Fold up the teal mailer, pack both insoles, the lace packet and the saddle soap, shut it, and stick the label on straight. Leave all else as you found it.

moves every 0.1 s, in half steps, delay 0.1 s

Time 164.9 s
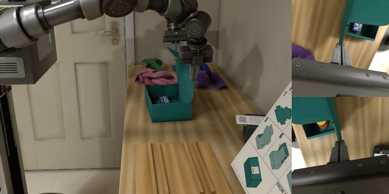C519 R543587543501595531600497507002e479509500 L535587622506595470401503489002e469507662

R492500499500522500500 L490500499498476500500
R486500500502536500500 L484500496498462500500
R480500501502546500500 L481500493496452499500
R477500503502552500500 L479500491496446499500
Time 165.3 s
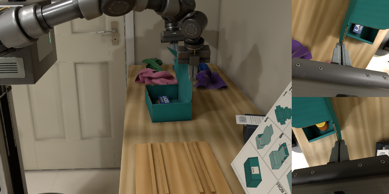C519 R542587543504595531600497497002e478508495 L533587622510595471402503478002e467507667

R477500505504554501500 L479498489496444499500
R479500507504554501500 L482498487496446499500
R480502511504554501500 L482500485496444499500
R482502514502554500500 L482500483498444500500
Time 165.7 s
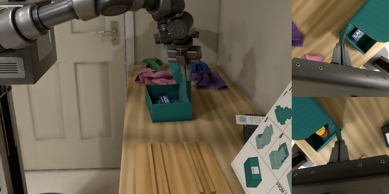C519 R537587544517594528590497456002e477508486 L529587620522595476421503439002e465509673

R482500514502554502500 L484500482498444502500
R484500516502554502500 L487500480496446501500
R486500516502554500500 L489502478496446499500
R487500518502554500500 L493500477498446500500e513490461
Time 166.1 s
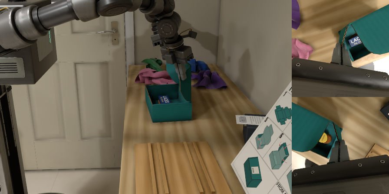C519 R533587547527594520565498424002e477508486 L525587616530594486452502412002e466509672

R487500520502552500500 L493500477498446502500
R489500521502552500500 L495500477498446500500
R493500521502552500500 L497500477498448500500e516488444
R495500520502546500500 L499500480498454500500e509478445
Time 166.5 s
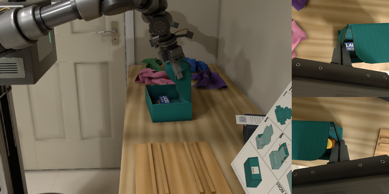C519 R531587551533594510532499405002e478508493 L524587612534594497489501401002e469507663

R496500516502534498500 L500500484498464500500e506482454
R493504509503522494500 L495502489499476494500
R489506505504514488500 L489504492500486488500
R482510502503506480500 L480510495503494480500
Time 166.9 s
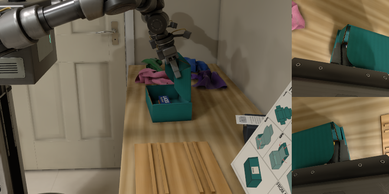C519 R530588554536593502505500400002e479509500 L524588608535593506517500401002e470504654

R476514499503502474500 L476514497503498476500
R474516497504500472500 L476516497504500472500
R476518497504500472500 L476516497504500472500
R478520497504500472500e502506502 L476518497504500472500e505496474
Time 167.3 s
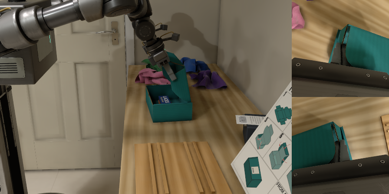C519 R526590554551586503502502400002e479510496 L520590608551586509520498402002e471505654

R478522497502500472500e502506512 L478520497503500474500e506488456
R480522497502500472500e502502529 L480522497504500472500e509494445
R480524497504500472500e500500542 L480522497504500472500e512500429
R482526498504500472500e501506553 L480524497504500472500e510502407
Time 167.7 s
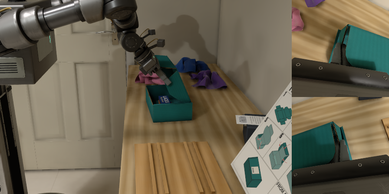C519 R521594553568573505503504400002e479511499 L515594607567573510519496402002e472505646

R484524500501500474500e501510565 L484522498503500474500e505506390
R488518498501500480500e498506562 L488518496503500480500e501508401
R492512499502500488500e496500548 L492510497502500488500e497506431
Le499504466
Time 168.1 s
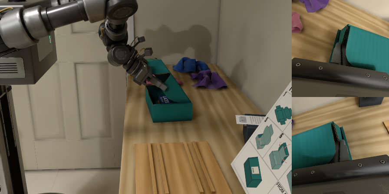C519 R518599553581559507504505400002e479513511 L512599607580559512518495402002e473506626

hold
L500500500500500500500
hold
hold
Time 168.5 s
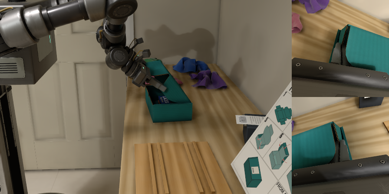C519 R518599553582557507504506400002e479512513 L511600607581558512518495402002e473506622

R500502502500500500516
hold
R500500500
hold
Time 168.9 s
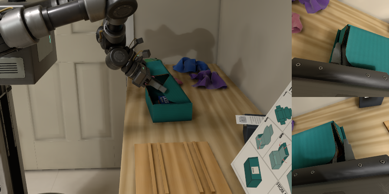C519 R518600553582557507504505400018e479512514 L511600607581558512518495402002e473506622

R496496499
R476482499e483464534
R458468494502500502504e470434546
R463464475510502513500e478432467
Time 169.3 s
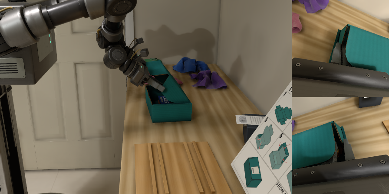C519 R515598553582557507505506400018e478510516 L512600606581558512518495402002e473506622

R480468457521502525506e492452362
R496472441528502532500
R504474438532502535505
R505472448532504535500
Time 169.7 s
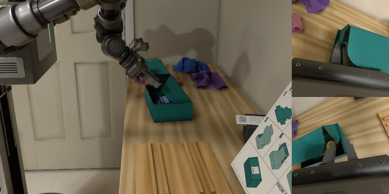C519 R511591544571569515500521402031e475499495 L511600606581558512518495402002e473506622

R505468462531508536511
R508464487527520538500
R513464508523534539511
R515464522519540541500
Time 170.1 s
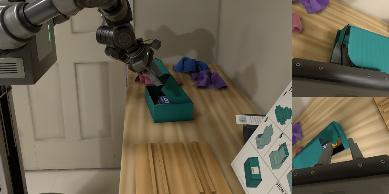C519 R512584537553581525482539410049e467500466 L511599606581558512518496402002e473506621

R516464528517542541510
R514464528517544539500e505478539
R512466532517544539508e506484543
R510472546515546538500e514492558
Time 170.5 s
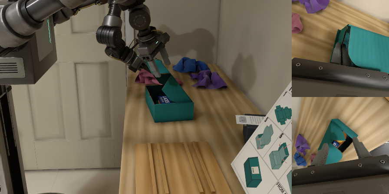C519 R516577543535591522444539427070e468495473 L511600607581558512518496402002e473506621

R508480564511548538504e522498580
R503490583505548537500e524504604
R497498598501548534506e522512620
R494502604500548532500e517518629
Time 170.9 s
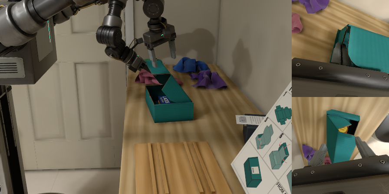C519 R517573557516597520414524455081e472494489 L511600606581558512518496402002e473506621

R494502602500546530500e509522630
R497502586501538526500e501522615
R497500566501530520500
R499500536500518512500
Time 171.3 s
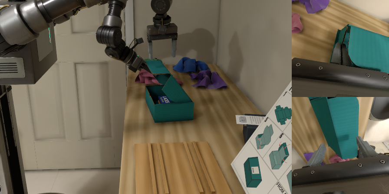C519 R516574577501599517401503484082e474499516 L511600607581558512518496402002e473506621

R500500512
hold
hold
hold
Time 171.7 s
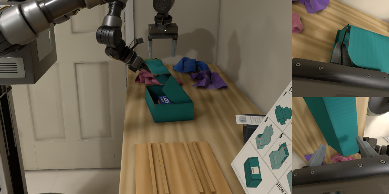C519 R516574580498598517401500489082e473500523 L511600607581558512518496402002e473506621

hold
R504520501500498500494 L500500500498500500490
R510542499500496500488
R512554500500496500500
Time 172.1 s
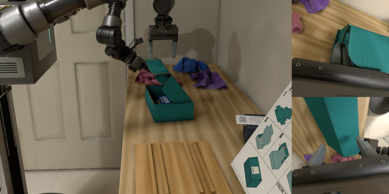C519 R516576580498599517401500488082e473501523 L511599607581558512518495402002e473506621

R510548499 L500500500498500500516
R504530501500498498500
R502510500
hold
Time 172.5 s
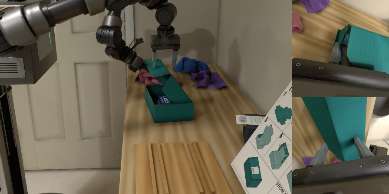C519 R518584580498598517401500486070e476507523 L511600607581558512518495402014e473506621

L496496497
L478484495e481472459
L460470499500502502495e470450450
L459468517494506511500
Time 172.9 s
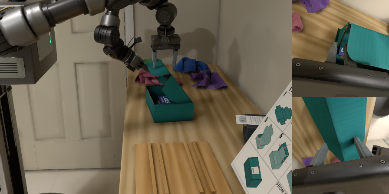C519 R518585580498599517401500486070e476507523 L509598606581558511517495402018e472504618

L469476536487510520495
L483488552482514526500
L491492555480516528492
L493490554480516528500
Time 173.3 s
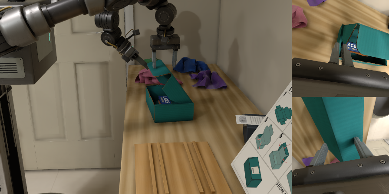C519 R518585580498598517401500486070e476507523 L503593614572569500511488401001e469495641

L494488548480518528500e423558726
L504492543480518528500e420570687
L523500539478516529500
L551512529478512529500
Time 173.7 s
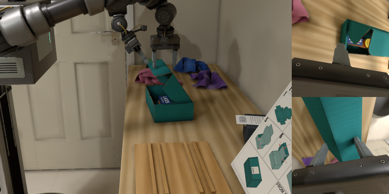C519 R518584580498598517401501486070e476507523 L502592623555581482503476403000e455504687

L572522518476510529500
L581528511476510529500
L584528509478510529500
L585530499478508527500
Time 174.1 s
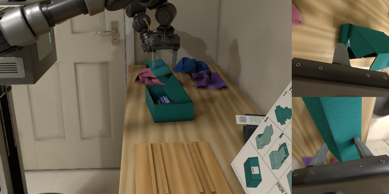C519 R518584580498598517401501486070e476507523 L515596627537586466503462407000e452515695

L586534487478508527500e561534434
L581538468481506524500
L575538452485502518500
L567542438488500517500
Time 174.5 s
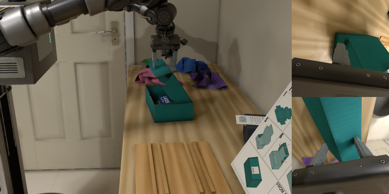C519 R518585580498598517401501486070e476507523 L535604623516585450507448415000e464522682

L559542433488500513500
L541538433491500509500
L521532434
L504524438500498502500
